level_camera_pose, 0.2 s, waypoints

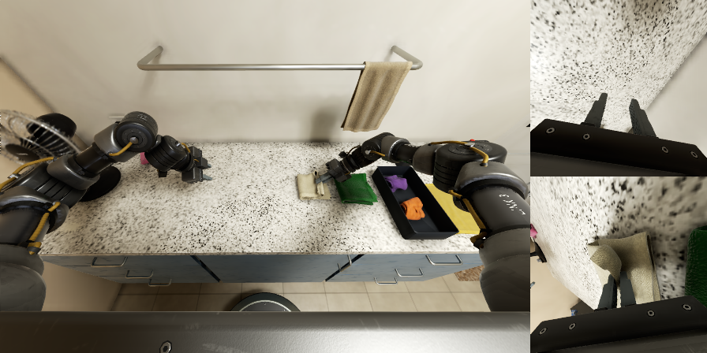R 244 623 492, -66 75 -2, 75 66 2, 7. L -215 501 441, 23 87 44, -12 -43 90, 40. Base. Head 0 50. Camera 917, 0 77 64, 100 0 0
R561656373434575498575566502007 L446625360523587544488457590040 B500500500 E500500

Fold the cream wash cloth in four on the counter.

R562657373432573498573568502005
